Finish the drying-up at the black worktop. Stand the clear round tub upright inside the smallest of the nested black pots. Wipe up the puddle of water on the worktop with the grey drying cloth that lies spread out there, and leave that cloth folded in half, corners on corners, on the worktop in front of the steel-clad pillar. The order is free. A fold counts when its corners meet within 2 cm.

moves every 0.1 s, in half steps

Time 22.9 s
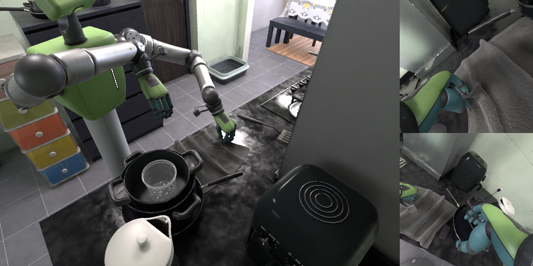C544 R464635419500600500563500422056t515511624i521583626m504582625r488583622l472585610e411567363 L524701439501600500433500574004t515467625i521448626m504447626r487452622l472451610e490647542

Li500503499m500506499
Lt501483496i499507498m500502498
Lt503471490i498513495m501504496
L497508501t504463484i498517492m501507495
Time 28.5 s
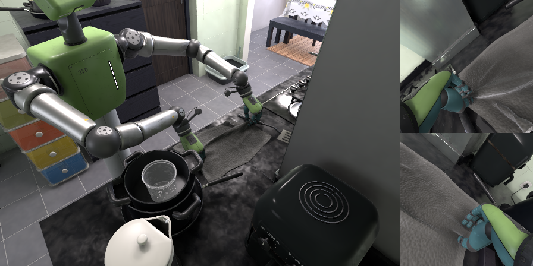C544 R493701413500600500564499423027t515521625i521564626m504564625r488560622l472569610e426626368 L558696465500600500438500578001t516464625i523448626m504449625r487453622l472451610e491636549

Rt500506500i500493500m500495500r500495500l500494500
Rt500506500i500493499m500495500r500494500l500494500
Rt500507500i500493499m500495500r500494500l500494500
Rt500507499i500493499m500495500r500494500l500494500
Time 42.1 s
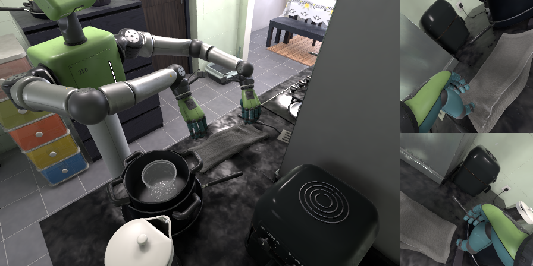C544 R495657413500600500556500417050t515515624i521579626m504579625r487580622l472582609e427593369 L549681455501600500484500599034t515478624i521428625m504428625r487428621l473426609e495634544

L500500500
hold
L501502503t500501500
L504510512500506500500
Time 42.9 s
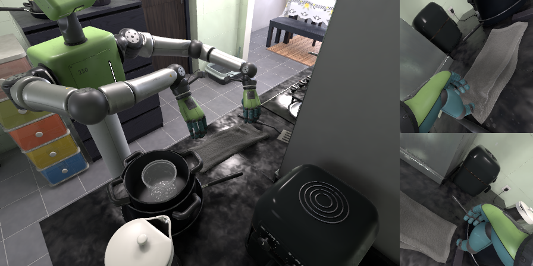C544 R495657413500600500556500417050t515515624i521579626m504579625r487580622l472582609e427593369 L552688464500600500499500600035t515478624i521428625m504428625r487428621l473426609e493635545

L512554535500518500500
R500500500 L507550517501508498500
L501542506e500508493
L500528500
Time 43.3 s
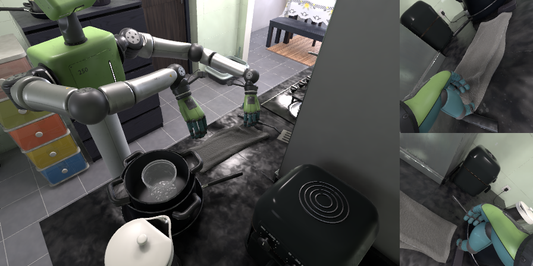C544 R495657413500600500556500417050t515515624i521579626m504579625r487580622l472582609e427593369 L554697469500600500508500600035t515478624i521428625m504428625r487428621l473426609e493639543

L502514501500500500500
L500506500
hold
hold
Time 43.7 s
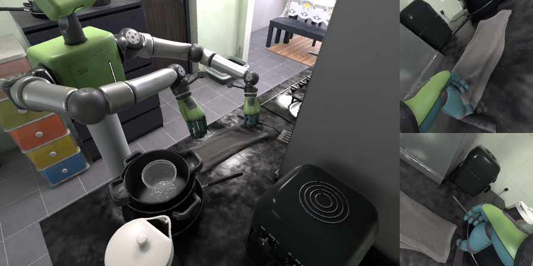C544 R495657413500600500556500417050t515515624i521579626m504579625r487580622l472582609e427593369 L554700469500600500508500600035t515478624i521428625m504428625r487428621l473426609e493639543

L500502500
Lt500495500i500504500m500504500r500504500l500505500
L499502497
L499502494m500504500r500504500l500505500
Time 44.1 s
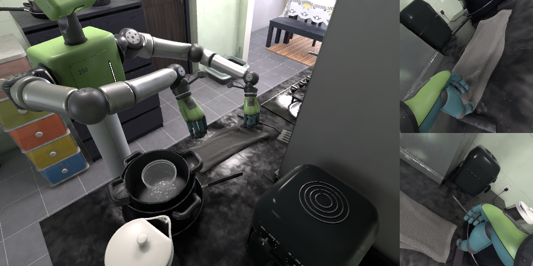C544 R495657413500600500556500417050t515515624i521579626m504579625r487580622l472582609e427593369 L554700468500600500508500600029t515475624i521431625m504431625r487431621l472430609e493639542

L500502493t500496500i500504500m500504500r500504500l500505500
L500502493i500504500m500504500r500504500l500505500
L500500493t500497500m500504500r500504500l500505500
L499500494t500496500i500503500m500504500r500504500l500505500
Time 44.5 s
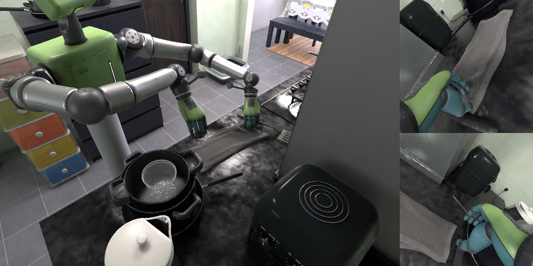C544 R495657413500600500556500417050t515515624i521579626m504579625r487580622l472582609e427593369 L554700467500600500508500600021t515471624i521436625m504436625r487436621l472436609e494640541

L499502494i500503500r500504500l500505500
L500502493t500496501i500503501m500503501r500504500l500505500
L500500493t500496500i500503501m500503501r500504500l500505500
L499500494t500495500i500503501m500503501r500504500l500505500
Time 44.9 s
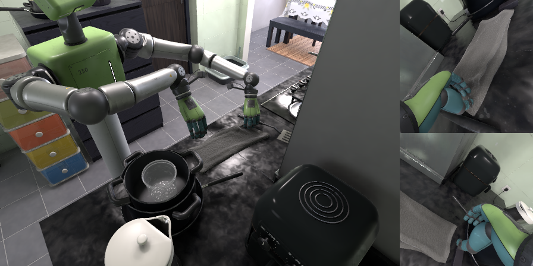C544 R495657413500600500556500417050t515515624i521579626m504579625r487580622l472582609e427593369 L554700466500600500508500600013t515468625i521440625m504440625r487440621l472441609e494640541

L499502494t500494499i500505500m500504500r500504500l500505500
L499502494t500495500i500506500m500505500r500504500l500505500
Lt500495500i500506500m500505500r500504500l501505500
L500500500t500495500i500506500m500505500r500504500l501505500
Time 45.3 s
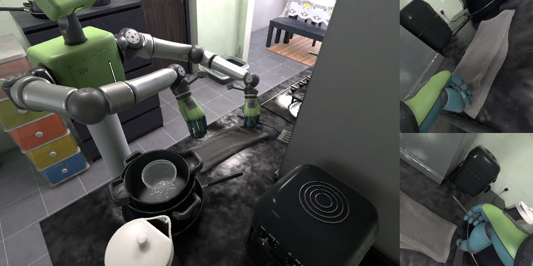C544 R495657413500600500556500417050t515515624i521579626m504579625r487580622l472582609e427593369 L553700464500600500508500600003t515464625i521446626m504445626r487445621l472448609e494640540

L501498503t500493500i500507499m500505500r500505500
L501494503t500495499i500507498m500506499r500505500
L499492504t500496499m500507499r500505500
L501492506t501482494i499508497m500505497
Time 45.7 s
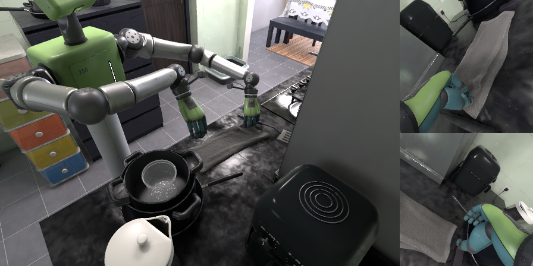C544 R495657413500600500556500417050t515515624i521579626m504579625r487580622l472582609e427593369 L553699465500600500508500600001t515465626i522451625m504448627r487451621l473451609e494640541

Lt502469488i498513494m501508495
Lt504460482i497518492m501510494
Lm501510495
Lt506467484
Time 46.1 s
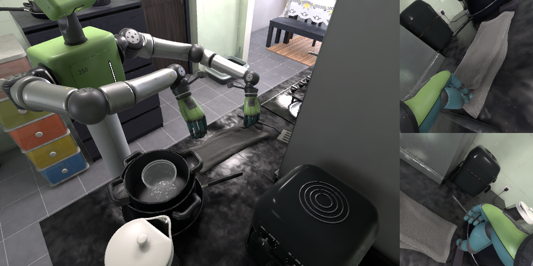C544 R495657413500600500556500417050t515515624i521579626m504579625r487580622l472582609e427593369 L553698465500600500508500600000t512456624i521455624m503449626r487453621l473451609e494639541

hold
Lt507470485
hold
hold
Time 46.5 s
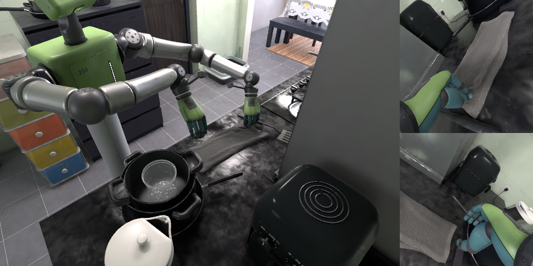C544 R495657413500600500556500417050t515515624i521579626m504579625r487580622l472582609e427593369 L553698465500600500508500600000t511453623i521455624m503448627r487453621l473451609e494639541

L499500502
L499500504
L498500510
L495498514
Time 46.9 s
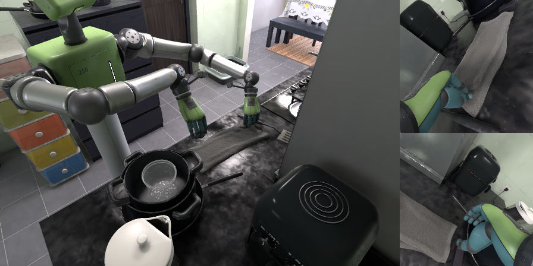C544 R495657413500600500556500417050t515515624i521579626m504579625r487580622l472582609e427593369 L553698467500600500508500600000t511453623i521455624m503448627r487453621l473451609e494639542

L496498517
L496500519
L495500518
L496498517
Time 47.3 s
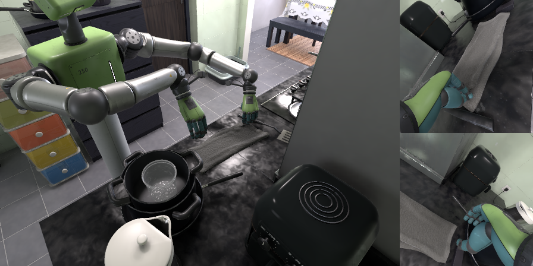C544 R495657413500600500556500417050t515515624i521579626m504579625r487580622l472582609e427593369 L552698470500600500508500600000t511453623i521455624m503448627r487453621l473451609e492638545

L498498513
hold
L499500502
hold
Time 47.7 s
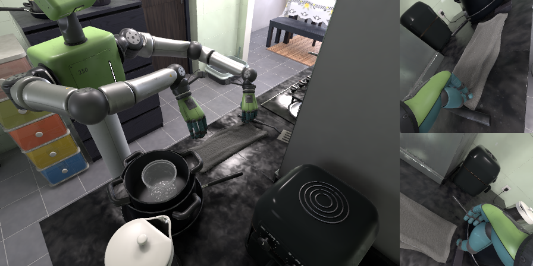C544 R495657413500600500556500417050t515515624i521579626m504579625r487580622l472582609e427593369 L552698472500600500508500600000t511453623i521455624m503448627r487453621l473451609e492637547

hold
hold
L500496500
L500488500
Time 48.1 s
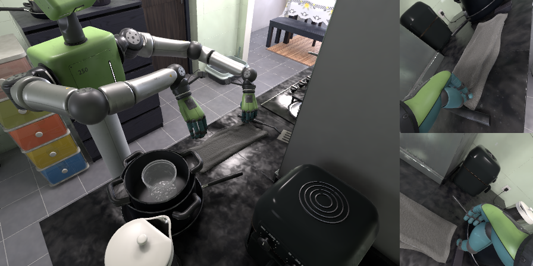C544 R495657413500600500556500417050t515515624i521579626m504579625r487580622l472582609e427593369 L552697472500600500508500600000t511453623i521455624m503448627r487453621l473451609e492637547

L500478500
L500472500
L500476500
L500482500
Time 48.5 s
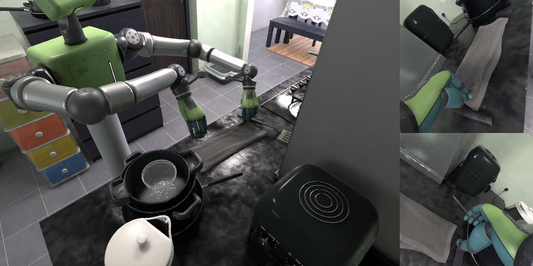C544 R495657413500600500556500417050t515515624i521579626m504579625r487580622l472582609e427593369 L552692472500600500508500600000t511453623i521455624m503448627r487453621l473451609e492636548

hold
hold
hold
hold
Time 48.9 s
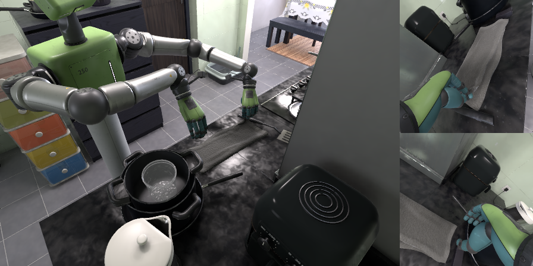C544 R495657413500600500556500417050t515515624i521579626m504579625r487580622l472582609e427593369 L552691472500600500508500600000t511453623i521455624m503448627r487453621l473451609e492635548

L500500500
L500498500t507477489i498511495m502509495r500498501l499498500
L502494501t505495496i499498499m500496499r500492501l498491501
L503486499t504514501i501482502m500490499r499483501l498483501
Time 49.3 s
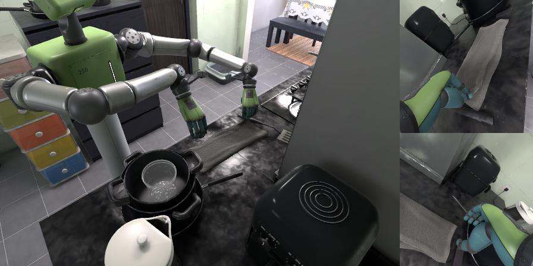C544 R495657413500600500556500417050t515515624i521579626m504579625r487580622l472582609e427593369 L552691472500600500508500600000t512452623i521453625m504447627r487450622l472449609e492635548

L504478498t503522502i500479501m500487500r500482500l500482500
L506474499t504522503m501489499r501486500l501488499
L506470499t501514501i499490500m501491499r501492499l501493499
L506470499i500496500l501496500
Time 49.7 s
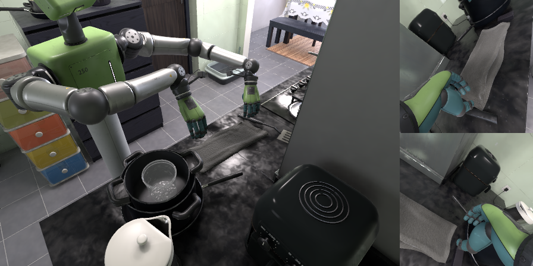C544 R495657413500600500556500417050t515515624i521579626m504579625r487580622l472582609e427593369 L553685472500600500508500600026t515474625i521433625m504433625r488432622l472431609e493633548

L507470497m500497500l501497500
L507470497
L506472499
L506476499
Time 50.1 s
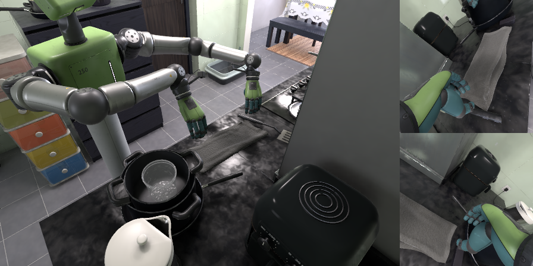C544 R495657413500600500556500417050t515515624i521579626m504579625r487580622l472582609e427593369 L554679472500600500508500600030t515476624i521431625m504431625r488430621l473428609e494632547

L503484499e504488498
L501492498
hold
hold
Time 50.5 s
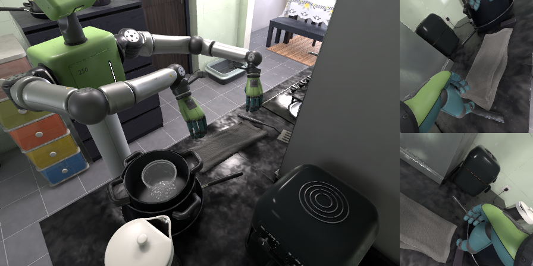C544 R495657413500600500556500417050t515515624i521579626m504579625r487580622l472582609e427593369 L555676471500600500508500600030t515476624i521431625m504431625r488430621l473428609e494630547

hold
L488512489497500501500
L475526476
L462542459496500499500
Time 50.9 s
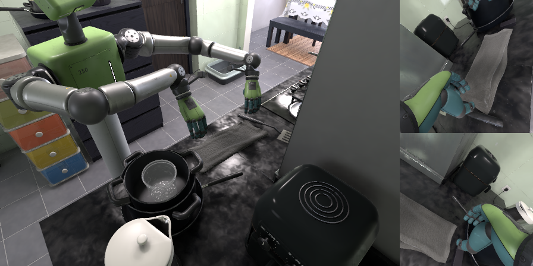C544 R495657413500600500556500417050t515515624i521579626m504579625r487580622l472582609e427593369 L552679469500600499508501600030t515476624i521431625m504431625r488430621l473428609e494631547

L453552448493500500500
L450554449494500501500
L456554455494500501500
L473552472494500501500
